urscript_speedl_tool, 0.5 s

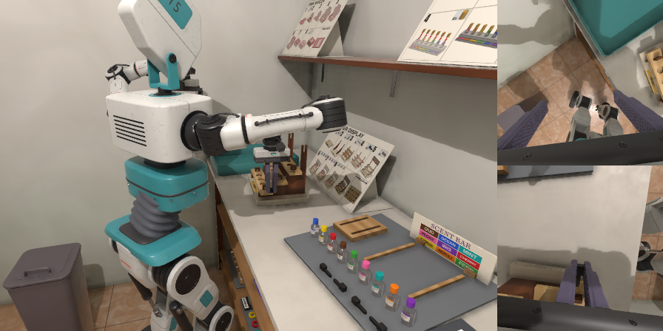R 81 512 1072, 0 100 -1, -99 0 -15, 13. L -283 292 1368, 0 100 0, 98 0 -18, 128. Base. Camera 1407, 0 36 93, 100 1 0

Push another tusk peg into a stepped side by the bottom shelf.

speedl(in_tool([-0.053, 0.008, 0.031, 0.01, -0.01, 0.03]), a=5) # right
rq_move(255) # right
speedl(in_tool([0.000, 0.000, 0.000, 0.00, 0.00, 0.00]), a=5) # left
rq_move(0) # left
set_base([0.000, 0.000, 0.000])
